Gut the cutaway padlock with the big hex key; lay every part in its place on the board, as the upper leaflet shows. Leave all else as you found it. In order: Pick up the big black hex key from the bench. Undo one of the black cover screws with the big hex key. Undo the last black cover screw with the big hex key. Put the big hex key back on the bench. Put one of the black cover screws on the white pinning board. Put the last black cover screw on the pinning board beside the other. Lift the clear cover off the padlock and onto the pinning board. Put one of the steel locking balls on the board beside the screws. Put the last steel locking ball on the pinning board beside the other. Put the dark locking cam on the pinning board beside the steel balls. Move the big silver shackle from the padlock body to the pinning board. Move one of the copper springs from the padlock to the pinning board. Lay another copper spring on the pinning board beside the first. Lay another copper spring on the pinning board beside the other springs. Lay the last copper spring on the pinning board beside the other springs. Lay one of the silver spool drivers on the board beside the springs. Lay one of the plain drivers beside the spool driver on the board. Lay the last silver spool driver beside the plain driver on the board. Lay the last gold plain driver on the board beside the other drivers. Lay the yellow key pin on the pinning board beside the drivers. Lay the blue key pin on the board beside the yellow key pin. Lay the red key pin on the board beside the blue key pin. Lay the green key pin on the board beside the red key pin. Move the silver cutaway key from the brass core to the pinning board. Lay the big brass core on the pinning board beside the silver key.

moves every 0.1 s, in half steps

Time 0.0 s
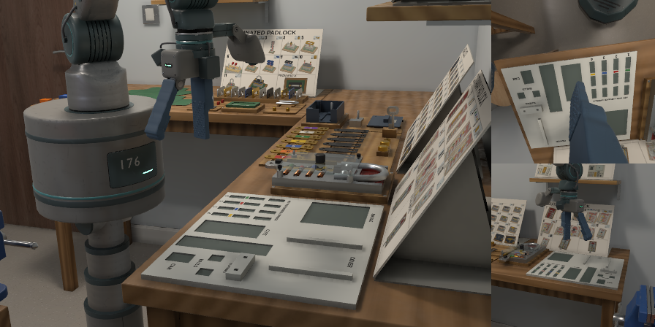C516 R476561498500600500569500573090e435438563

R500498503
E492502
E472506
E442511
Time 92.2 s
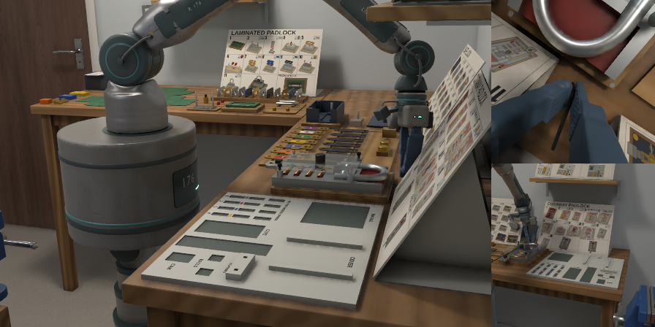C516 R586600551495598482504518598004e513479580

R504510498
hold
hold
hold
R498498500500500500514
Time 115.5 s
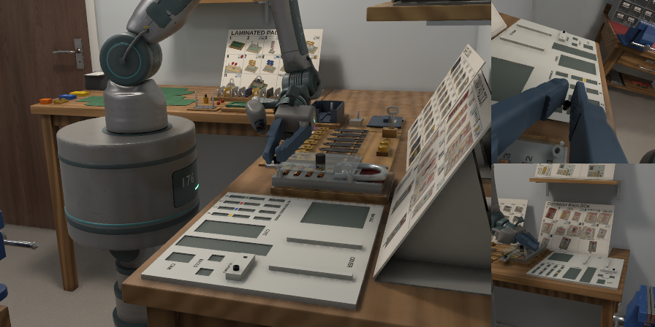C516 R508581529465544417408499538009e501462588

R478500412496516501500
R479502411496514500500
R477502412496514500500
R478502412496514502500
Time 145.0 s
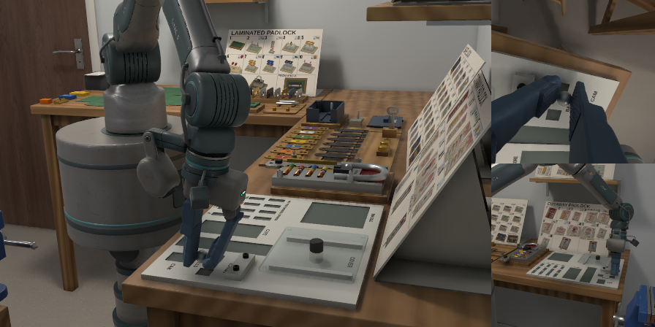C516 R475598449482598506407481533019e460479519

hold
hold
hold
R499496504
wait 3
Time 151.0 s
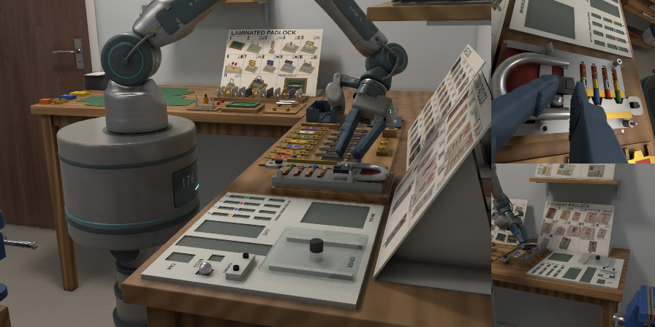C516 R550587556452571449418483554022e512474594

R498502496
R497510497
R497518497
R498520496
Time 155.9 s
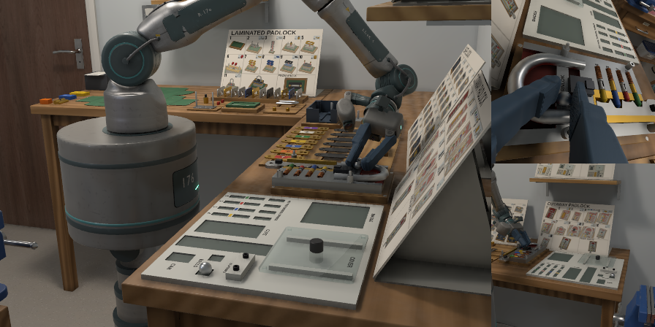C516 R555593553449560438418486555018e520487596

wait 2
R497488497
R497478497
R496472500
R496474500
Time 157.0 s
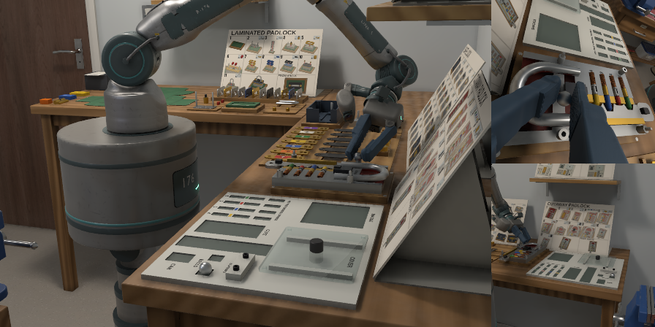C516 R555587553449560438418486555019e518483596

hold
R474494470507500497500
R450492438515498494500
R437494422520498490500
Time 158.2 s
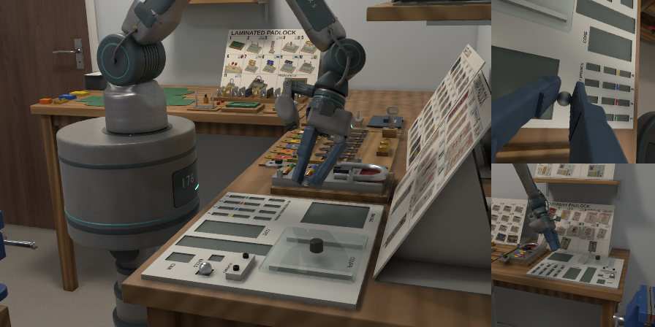C516 R520588510463586465413481545019e491460566

R438500423520498492500
R436500424521498492500
R437500425518498491500
R438498425518498491500
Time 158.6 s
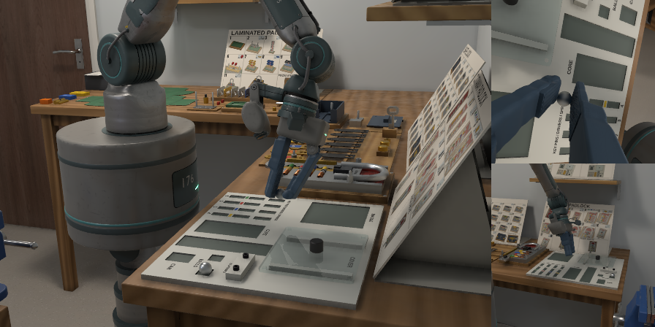C516 R507589493470593479411481541019e480458554

R436498426519498493500
R436500426519498493500
R437500427518498491500
R437498427518498491500
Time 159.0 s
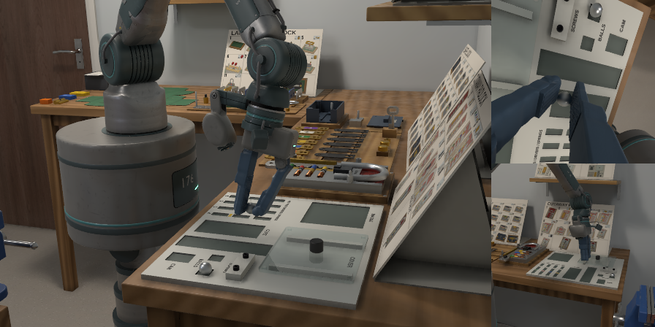C516 R493589476476597493409481537019e470460541

R437498427519498493500
R440504428519498493500
R446514437518498491500
R463534460511498494500
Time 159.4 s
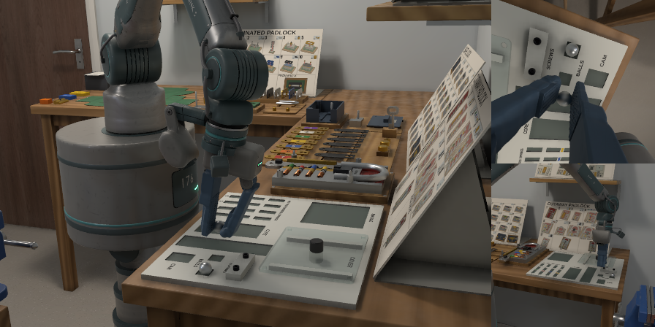C516 R481592461482598507407481533019e462468528

R484546484
R497532499
hold
hold
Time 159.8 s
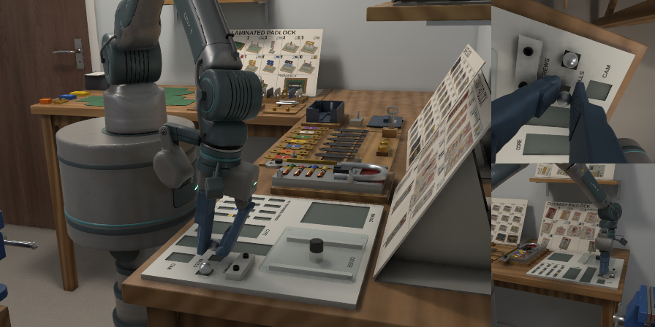C516 R480598460482598507407481532019e462473524

hold
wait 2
R501496504
hold
R499496504
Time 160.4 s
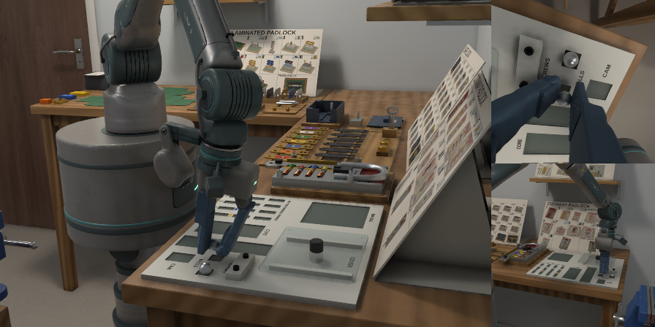C516 R480598460482598507407481532019e462473524

hold
hold
R499504504
R499512504
R498516505501500502500
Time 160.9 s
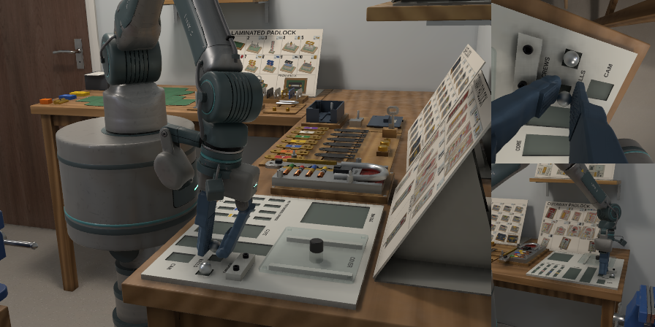C516 R480600461482598507407481532019e462474524

R498512505
R499506504
hold
hold
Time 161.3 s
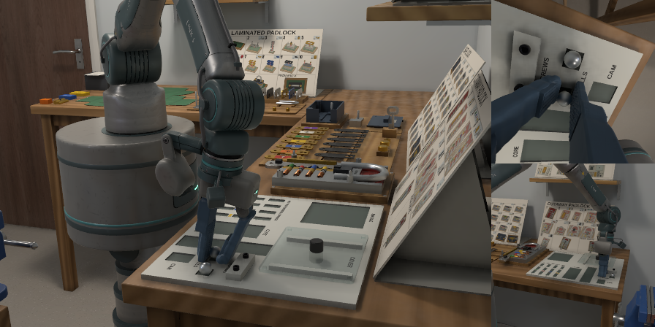C516 R480602461481598507407480532019e463475523

hold
R499498503498500501515
R499498503498500501506
R499496503
hold
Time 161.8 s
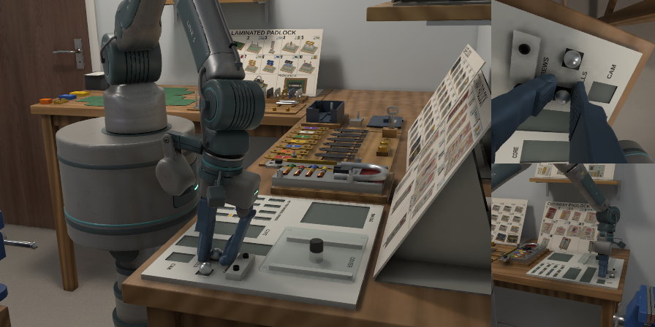C516 R480602461481598506408480532025e463475523

hold
hold
R499484503
R497462503
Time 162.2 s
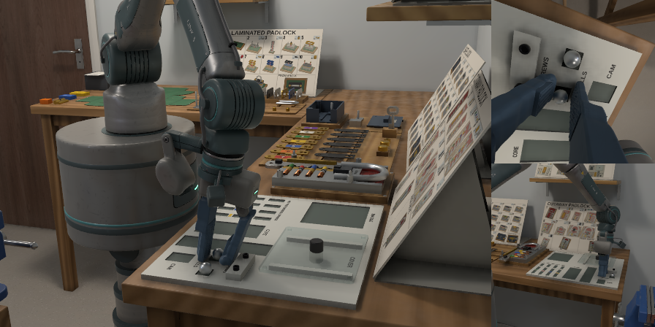C516 R480601461481598506408480532025e463474524

R497456503
hold
R499494503
hold
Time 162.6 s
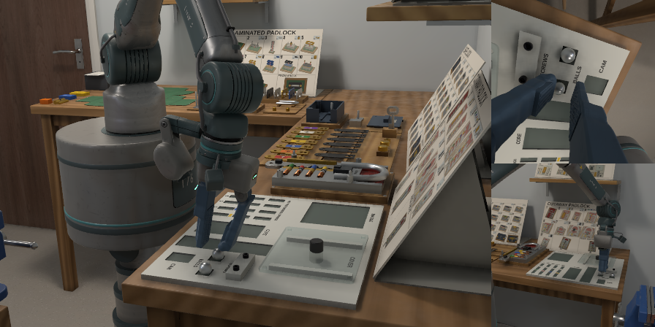C516 R480596461481598506408480532025e462471525

hold
R503460508500500500520
R511430520
R529440549499500498500
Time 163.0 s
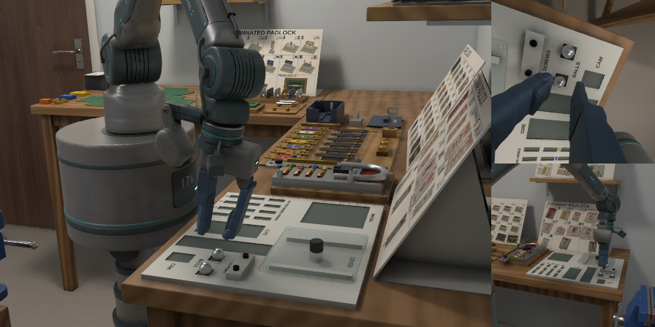C516 R481588463481598506408480532039e461467529

R549474574501500496500
R559492586501500496500
R559496588499500496500
R560496589499500496500
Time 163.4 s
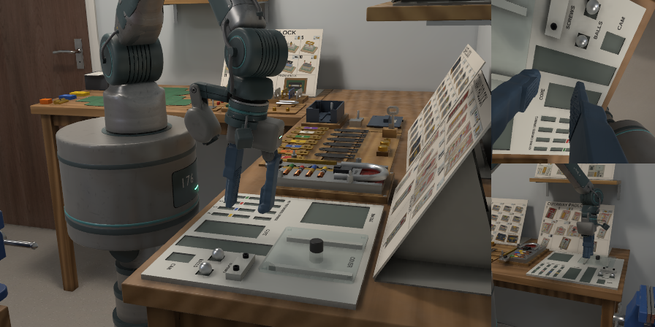C516 R493585480484599505407483532045e465459539

R560496590501500496500
R559498588501500496500
R559498588501500496500
R560498590501500496500
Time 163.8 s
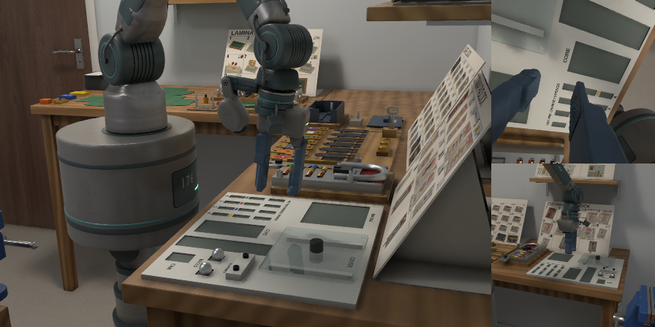C516 R506585499486599504407485532045e471455550

R560498590500500494500
R560498590
R561498587501500496500
R561498587500500494500
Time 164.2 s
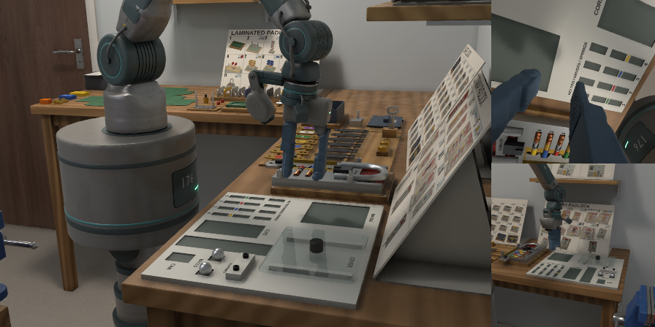C516 R520585518489599503406488532045e476452559

R559498588
R560498590499500496500
R562498589499500496500
R562496589500500494500
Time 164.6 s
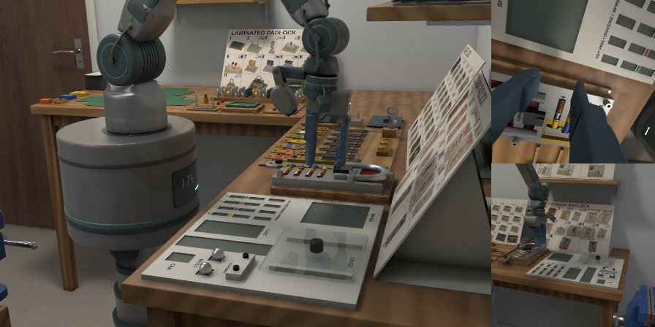C516 R533585537491600502406491533045e481451569

R558498584
R549510572501502496500
R537522555
R521518531501500497500
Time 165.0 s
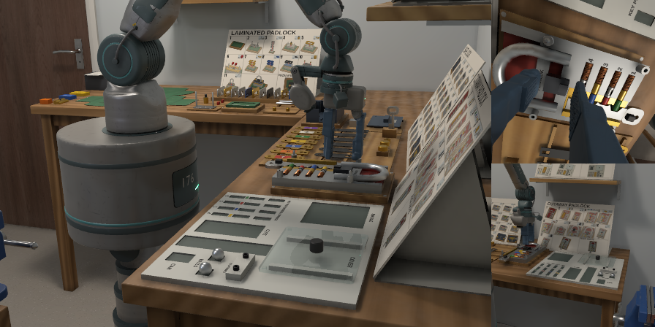C516 R544588552494600501406494533045e487453576

hold
hold
hold
hold
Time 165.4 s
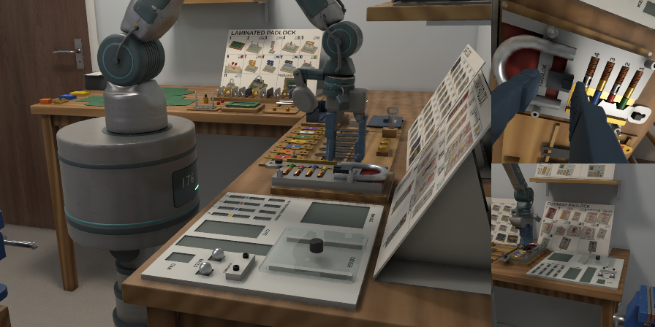C516 R545589554495600502406494533045e488453576

hold
hold
R497498499
hold
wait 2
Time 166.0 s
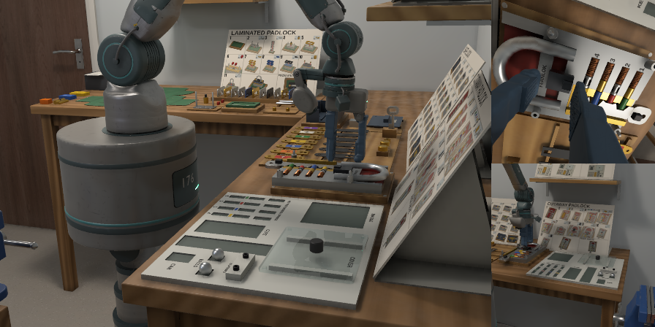C516 R545589553495600502406494533045e488454576

R498510501
R496522501
R496528501
R498524501
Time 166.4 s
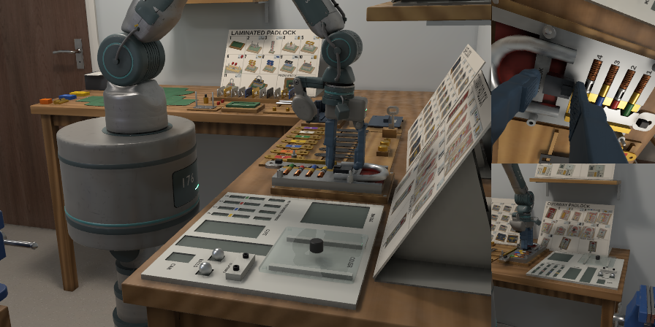C516 R545594553494600502406494533045e490456575

R498514501
hold
hold
hold
R499498503500500500482
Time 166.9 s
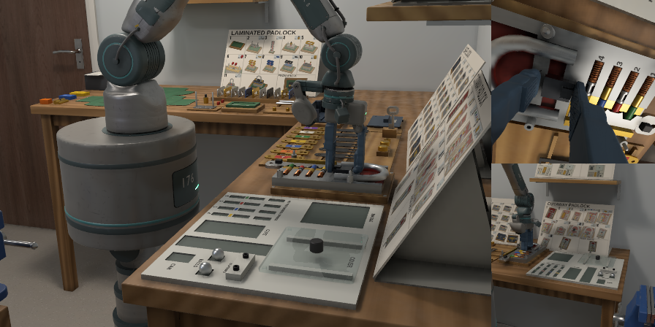C516 R545595553495600502406494533045e491457575

hold
hold
R496498501
hold
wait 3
